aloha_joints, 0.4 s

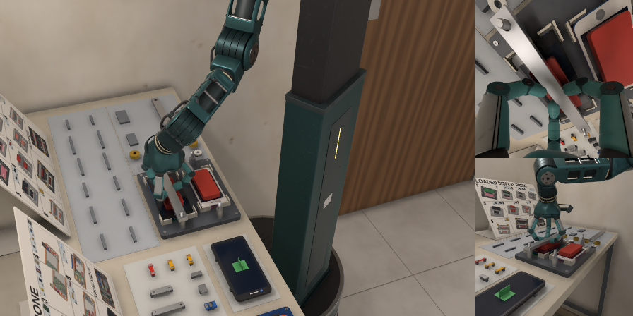R joints -100 22 61 -39 -93 -75, 81 404 36, 0 0 -100, -100 8 0, 26, tips 0 -21 135, 21 12 136, -16 9 135. Torso joints 825. Base. Camera -661 1200 1030, 43 -64 -63, -82 -58 3
[-1.739, 0.379, 1.071, -0.675, -1.631, -1.304, 0.18, 0.000, -0.021, 0.135, 0.021, 0.012, 0.136, -0.016, 0.009, 0.135, 0.825, 0.000, 0.000, 0.000]

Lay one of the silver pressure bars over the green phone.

[-1.739, 0.378, 1.073, -0.675, -1.633, -1.306, 0.25, 0.000, -0.027, 0.136, 0.023, 0.013, 0.136, -0.024, 0.014, 0.136, 0.825, 0.000, 0.000, 0.000]
